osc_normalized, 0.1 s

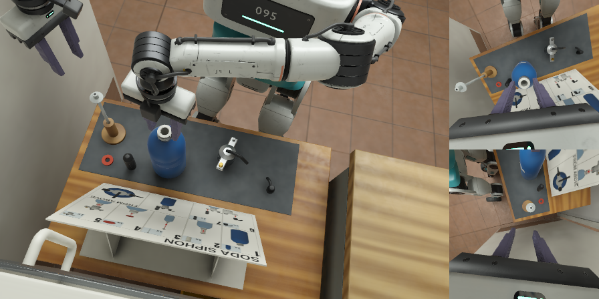R 392 -362 279, 0 0 -100, 98 -19 0, 48. L 434 -115 224, 0 0 -100, 2 100 0, 48. Base. Camera 719 73 931, -38 -6 -92, -37 92 10

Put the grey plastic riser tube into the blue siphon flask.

[0.025, 0.057, 0.003, 0.001, 0.000, -0.014, 0.25, -0.031, 0.045, 0.047, 0.000, 0.001, -0.132, 0.25, 0.000, 0.000, 0.000]
